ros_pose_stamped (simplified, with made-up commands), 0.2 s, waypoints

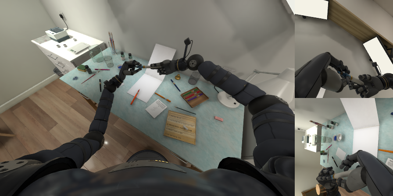R 600 -32 335, -3 100 -8, 71 -4 -70, 24, tips 15 28 124, 24 66 125, 6 66 125, -10 40 66, -21 39 59. L 600 46 327, 3 -100 8, -76 -8 -64, 3, tips 19 -36 123, 25 -55 127, 6 -53 124, -10 -40 61, -20 -36 57. Base. Head 0 55. Camera 122 0 700, 57 0 -82, 0 -100 0
right_pose: {position: {x: 0.6003, y: -0.0316, z: 0.3348}, orientation: {x: -0.676, y: -0.291, z: -0.250, w: 0.629}}
right_gripper: {position: 0.0236}
right_thumb: {thumb_x: 0.0150, thumb_y: 0.0278, thumb_z: 0.1242}
right_index: {index_x: 0.0239, index_y: 0.0663, index_z: 0.1254}
right_middle: {middle_x: 0.0061, middle_y: 0.0665, middle_z: 0.1254}
right_ring: {ring_x: -0.0097, ring_y: 0.0400, ring_z: 0.0657}
right_little: {little_x: -0.0210, little_y: 0.0393, little_z: 0.0593}
left_pose: {position: {x: 0.6001, y: 0.0463, z: 0.3270}, orientation: {x: 0.296, y: -0.610, z: 0.671, w: 0.300}}
left_gripper: {position: 0.0034}
left_thumb: {thumb_x: 0.0189, thumb_y: -0.0356, thumb_z: 0.1233}
left_index: {index_x: 0.0250, index_y: -0.0549, index_z: 0.1265}
left_middle: {middle_x: 0.0057, middle_y: -0.0531, middle_z: 0.1245}
left_ring: {ring_x: -0.0095, ring_y: -0.0402, ring_z: 0.0606}
left_little: {little_x: -0.0203, little_y: -0.0363, little_z: 0.0573}
base: {forward: 0.0000, left: 0.0000, turn_left: 0.000}
head: {pan: 0.001, tilt: 0.967}

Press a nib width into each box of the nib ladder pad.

right_pose: {position: {x: 0.5959, y: -0.0322, z: 0.3329}, orientation: {x: -0.668, y: -0.265, z: -0.281, w: 0.636}}
right_gripper: {position: 0.0145}
right_thumb: {thumb_x: 0.0149, thumb_y: 0.0317, thumb_z: 0.1242}
right_index: {index_x: 0.0239, index_y: 0.0614, index_z: 0.1253}
right_middle: {middle_x: 0.0061, middle_y: 0.0617, middle_z: 0.1254}
right_ring: {ring_x: -0.0098, ring_y: 0.0399, ring_z: 0.0657}
right_little: {little_x: -0.0216, little_y: 0.0393, little_z: 0.0595}
left_pose: {position: {x: 0.6007, y: 0.0461, z: 0.3263}, orientation: {x: 0.296, y: -0.610, z: 0.671, w: 0.300}}
left_gripper: {position: 0.0000}
left_thumb: {thumb_x: 0.0164, thumb_y: -0.0481, thumb_z: 0.1191}
left_index: {index_x: 0.0219, index_y: -0.0457, index_z: 0.1229}
left_middle: {middle_x: 0.0055, middle_y: -0.0475, middle_z: 0.1217}
left_ring: {ring_x: -0.0097, ring_y: -0.0404, ring_z: 0.0607}
left_little: {little_x: -0.0191, little_y: -0.0364, little_z: 0.0568}
head: {pan: 0.006, tilt: 0.961}
